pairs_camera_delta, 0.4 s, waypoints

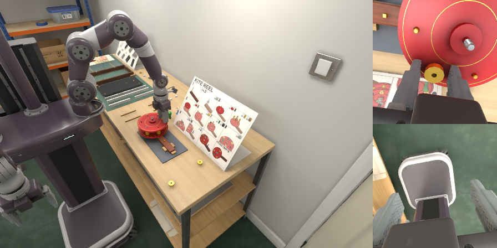R -496 292 674, -1 77 64, -80 37 -46, 94. L -122 -31 1067, 0 78 63, -57 -52 63, 38. Base. Camera 755, 0 -77 -64

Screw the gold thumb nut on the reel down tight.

R: position x=+0 y=+1 z=+0 rotation rx=+0.0 ry=+0.1 rz=-0.1 | L: position x=+0 y=-1 z=-1 rotation rx=+0.5 ry=-1.2 rz=-1.0 grip=-3 | base forward=+0 left=+0 turn_left=+0.0
